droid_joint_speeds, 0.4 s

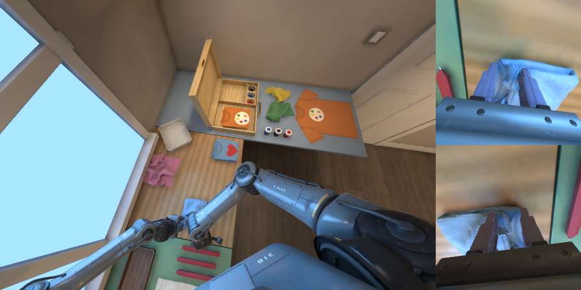R joints 42 -8 -119 80 -55 -50 119, 161 96 42, 13 6 -99, -82 57 -7, 38. L joints 39 48 -103 103 -35 -35 2, 229 195 42, -1 -14 -99, 83 -56 7, 38. Torso joints 622. Base. Head -25 67. Camera 213 -24 951, 36 -17 -92, -42 -91 0

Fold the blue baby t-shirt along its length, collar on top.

[0.02, 0.03, 0.00, 0.03, 0.07, 0.08, -0.06, 0.59, 0.02, -0.04, 0.01, -0.02, -0.12, -0.01, 0.07, 0.60, 0.000, 0.000, 0.000, 0.000, 0.00, 0.00]
